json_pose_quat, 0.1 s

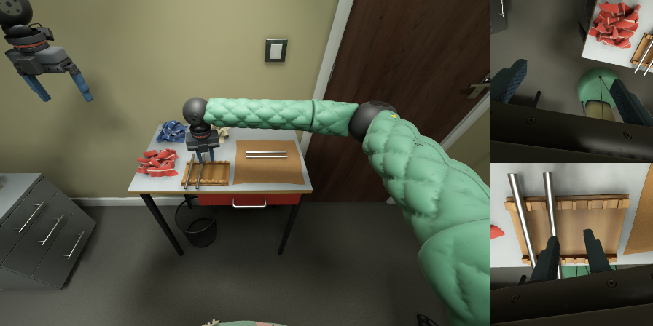R 685 151 870, 0 0 -100, 21 -98 0, 32. L 668 505 1137, 0 0 -100, 0 -100 0, 110. Base. Head 0 46. Camera 143 6 1418, 69 0 -72, 0 -100 0
{"right": {"position": [0.685, 0.151, 0.870], "rotation": [0.001, -0.994, -0.105, -0.001], "gripper": 0.032}, "left": {"position": [0.668, 0.505, 1.137], "rotation": [0.001, 1.000, 0.000, -0.001], "gripper": 0.110}, "base": [0.000, 0.000, 0.000], "head": [-0.001, 0.800]}

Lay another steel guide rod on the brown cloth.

{"right": {"position": [0.677, 0.164, 0.866], "rotation": [0.002, -0.999, -0.053, 0.000]}, "left": {"position": [0.667, 0.505, 1.138], "rotation": [0.000, 1.000, 0.000, -0.001]}}
